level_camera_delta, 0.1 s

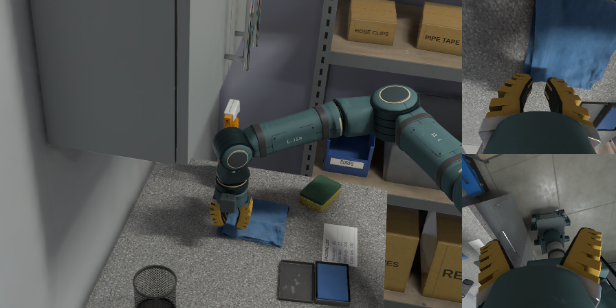R 714 810 1202, 0 100 0, 95 0 -31, 87. L 49 1013 1154, 3 100 3, 98 -3 -17, 22. Camera 1058, 3 59 81, 100 -5 0

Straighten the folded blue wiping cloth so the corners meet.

R500500500 L492505503496502500498
